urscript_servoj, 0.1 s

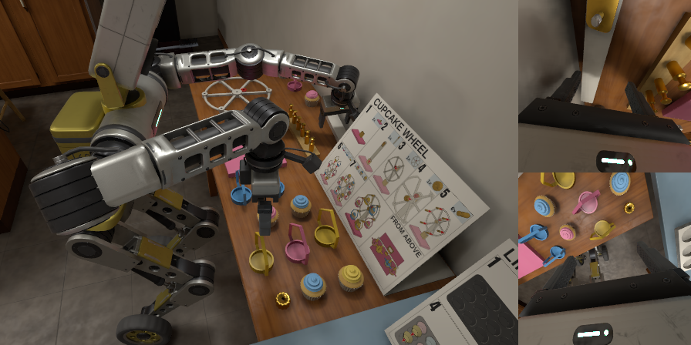R joints -19 132 35 108 -50 87 -144, 374 -279 228, 0 0 -100, 0 -100 0, 110. L joints 96 8 -112 30 -86 91 -60, 626 233 61, 1 32 -95, -99 -15 -7, 80. Torso joints 235. Base. Camera 357 -738 768, 1 72 -70, 100 -2 0
servoj([-0.3266, 2.3008, 0.6109, 1.8772, -0.8684, 1.5155, -2.5099]) # right
rq_move(0) # right
servoj([1.6837, 0.1452, -1.9479, 0.5257, -1.5087, 1.5874, -1.0543]) # left
rq_move(70) # left
set_torso([0.235])
set_base([0.000, 0.000, 0.0000])

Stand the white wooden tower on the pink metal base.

servoj([1.6663, 0.1288, -1.9505, 0.4781, -1.5159, 1.5641, -1.0921]) # left
set_base([0.000, 0.000, -0.0004])
